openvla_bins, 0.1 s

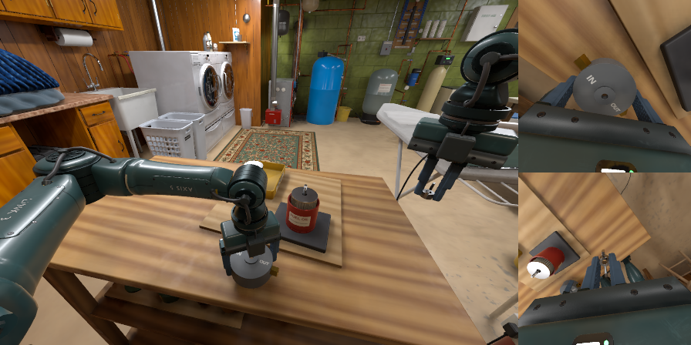R 311 33 360, 0 86 51, 74 34 -58, 17. L -17 202 446, 0 86 51, 95 -17 28, 95. Base. Camera 446, 0 -86 -51

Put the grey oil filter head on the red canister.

128 128 128 128 128 128 0 131 111 121 128 128 128 195 128 128 128
